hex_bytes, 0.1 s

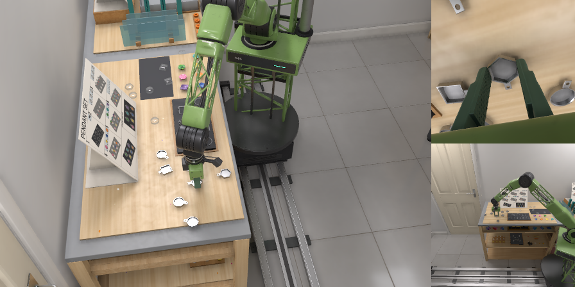R -105 1341 993, 0 100 0, 11 0 -99, 37. Base. Camera 1359, -2 75 66, 100 3 0

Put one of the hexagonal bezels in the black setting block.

8077CF77A800800800AD2800800800
